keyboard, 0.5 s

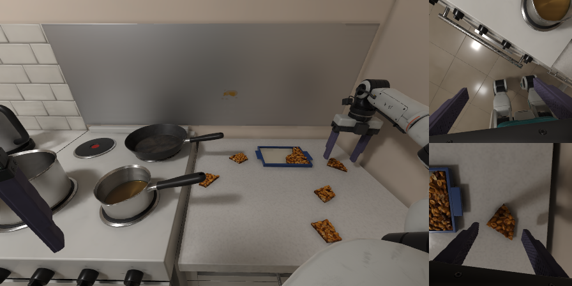R 490 396 538, -1 100 0, 98 1 -19, 85. L -257 217 76, 0 100 0, 78 0 63, 128. Base. Head -39 32. Camera 445, 0 53 85, 100 0 0

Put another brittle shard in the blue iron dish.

R> a1 f22 e1
